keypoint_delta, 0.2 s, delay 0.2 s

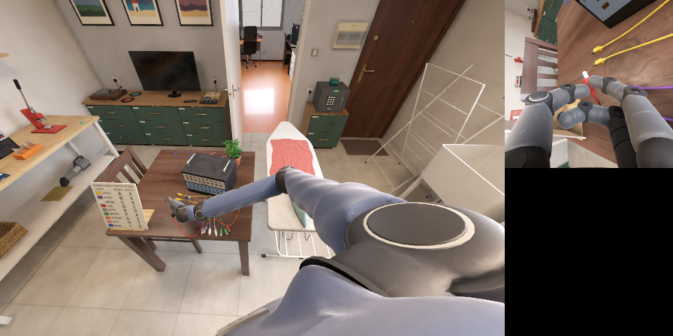R -471 892 622, -55 56 62, 60 78 -18, 0, tips 0 -10 167, 15 9 175, -15 -25 119. Base. Camera 1732, 0 69 72, 100 0 0

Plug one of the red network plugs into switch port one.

R520524502497457522483462517t500505498i499485492m500500500 B500500500
